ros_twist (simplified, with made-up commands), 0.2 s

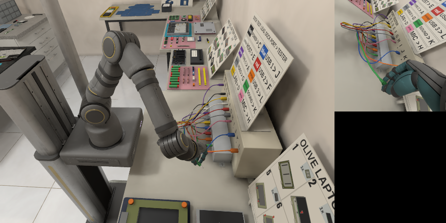R 429 -117 162, 4 -4 -100, 70 71 0, 5, tips 13 30 104, 21 48 106, 5 47 105. Base. Camera 388 -532 776, -9 74 -67, 100 8 -5

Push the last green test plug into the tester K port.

twist: {linear: {x: 0.058, y: 0.084, z: -0.001}, angular: {x: 0.00, y: 0.00, z: 0.56}}
gripper: {position: 0.000}
thumb: {thumb_x: 0.000, thumb_y: 0.000, thumb_z: 0.000}
index: {index_x: -0.003, index_y: -0.007, index_z: -0.002}
middle: {middle_x: 0.000, middle_y: 0.000, middle_z: 0.000}
cmd_vel: {linear: {x: 0.000, y: 0.002}, angular: {z: 0.00}}
